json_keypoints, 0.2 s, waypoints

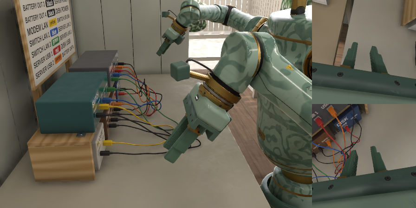R 481 -392 1045, 55 -23 -80, -41 -91 -1, 30. L 481 402 1042, 59 0 -81, 0 -100 0, 29. Base. Camera 507 859 1324, 0 -92 -39, -100 1 -2
{"right": {"points": [415.5, -363.8, 1142.0, 491.2, -369.1, 1045.8, 470.7, -414.5, 1045.1]}, "left": {"points": [410.5, 401.7, 1139.4, 480.8, 377.2, 1042.2, 480.6, 425.9, 1041.9]}, "base": [0.0, 0.0, 0.000]}

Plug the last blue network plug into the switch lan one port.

{"right": {"points": [415.9, -367.9, 1142.6, 491.5, -374.8, 1046.4, 470.7, -419.9, 1046.1]}, "left": {"points": [410.6, 401.1, 1139.3, 481.1, 377.2, 1042.1, 480.5, 425.9, 1041.8]}, "base": [-0.1, 0.0, 0.000]}
